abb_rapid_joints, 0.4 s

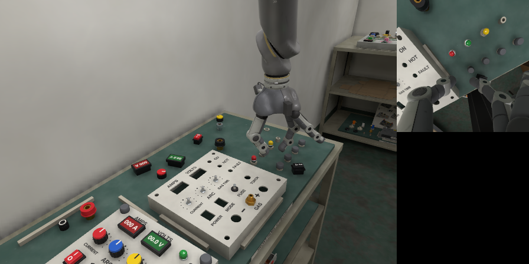R joints -30 51 -46 126 56 40 47, 457 -93 102, -3 -4 -100, -56 -83 5, 29, tips 0 -27 176, 30 125 157, 0 25 178, -30 122 160. Torso joints 939. Base. Camera 179 510 501, 60 -65 -48, -75 -66 -5
MoveAbsJ [-29.8,50.8,-46.1,126.3,56.2,40.4,46.7], vmax, fine, tool0;
g_MoveTo 29.3;
Set_thumb [0.0,-27.4,175.7];
Set_index [30.3,124.9,156.8];
Set_middle [0.0,25.2,178.3];
Set_ring [-30.3,121.6,159.7];
Set_torso [939.2];
Set_base [0.0,0.0,0.0];

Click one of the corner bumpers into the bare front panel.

MoveAbsJ [-13.9,55.3,-44.1,121.2,58.3,40.3,33.4], vmax, fine, tool0;
g_MoveTo 29.6;
Set_thumb [0.0,-27.2,175.7];
Set_index [30.3,125.1,156.2];
Set_middle [0.0,25.4,178.3];
Set_ring [-30.3,125.3,156.1];
